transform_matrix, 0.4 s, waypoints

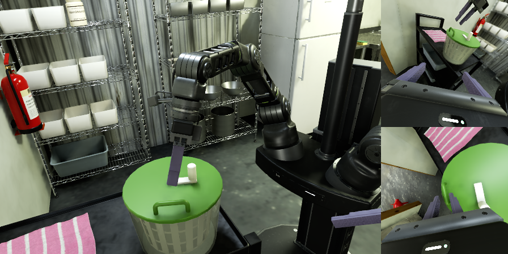R 666 -37 295, 39 11 -91, -53 -78 -32, 29. L 497 292 226, 44 -76 -48, -84 -54 9, 110. Camera 931 421 692, -52 -73 -45, -79 61 -7
right matrix: 0.749 -0.534 0.392 0.666 -0.613 -0.783 0.107 -0.037 0.250 -0.321 -0.914 0.295; gripper: 0.029
left matrix: 0.322 -0.839 0.439 0.497 -0.363 -0.537 -0.761 0.292 0.874 0.086 -0.478 0.226; gripper: 0.110

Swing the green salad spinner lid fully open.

right matrix: 0.749 -0.534 0.392 0.683 -0.613 -0.783 0.107 -0.025 0.250 -0.321 -0.914 0.234
left matrix: 0.321 -0.839 0.439 0.497 -0.364 -0.537 -0.761 0.292 0.874 0.085 -0.478 0.226
